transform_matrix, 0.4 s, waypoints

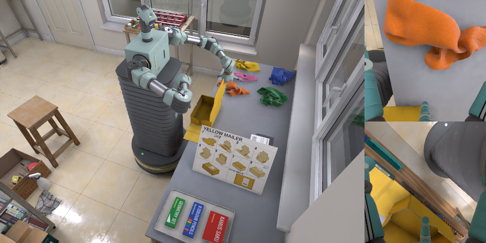R 261 -121 875, -16 -14 -98, -25 96 -9, 142, tips 0 -92 141, 79 46 141, -79 46 141. L 509 304 833, 1 26 -96, 89 44 13, 142, tips 0 108 127, 92 -53 133, -92 -53 133. Base. Camera 752 -1170 2036, -27 61 -75, 93 37 -3
right matrix: -0.954 -0.251 -0.161 0.261 -0.230 0.963 -0.138 -0.121 0.190 -0.095 -0.977 0.875; gripper: 0.142; thumb: 0.000 -0.092 0.141; index: 0.079 0.046 0.141; middle: -0.079 0.046 0.141
left matrix: -0.459 0.888 0.014 0.509 0.859 0.440 0.263 0.304 0.228 0.133 -0.965 0.833; gripper: 0.142; thumb: 0.000 0.108 0.127; index: 0.092 -0.053 0.133; middle: -0.092 -0.053 0.133
base: 0.000 0.000 0.000

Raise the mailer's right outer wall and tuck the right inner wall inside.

right matrix: -0.875 -0.474 -0.097 0.288 -0.459 0.878 -0.137 -0.175 0.150 -0.075 -0.986 0.874; middle: -0.080 0.046 0.141
left matrix: -0.590 0.807 -0.038 0.441 0.760 0.571 0.311 0.262 0.272 0.155 -0.950 0.879; thumb: 0.000 0.109 0.127; index: 0.096 -0.055 0.128; middle: -0.095 -0.055 0.128
